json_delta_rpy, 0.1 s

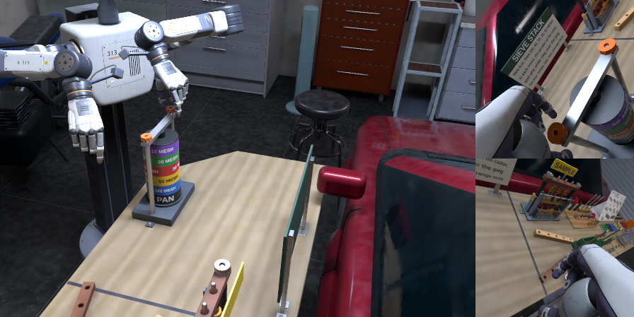R 590 -360 298, -1 0 -100, 95 -32 0, 27, tips 15 18 124, 15 76 125, 6 44 74, -10 40 66, -22 39 60. L 501 -69 296, 1 1 -100, -100 -2 -1, 32, tips 15 -14 124, 15 -80 126, 6 -43 71, -10 -41 61, -22 -39 56. Base. Camera 1562 -799 917, -61 59 -53, 68 73 3

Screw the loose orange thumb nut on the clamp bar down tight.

{"left": {"position": {"x": -3.6, "y": -1.9, "z": 0.4}}}
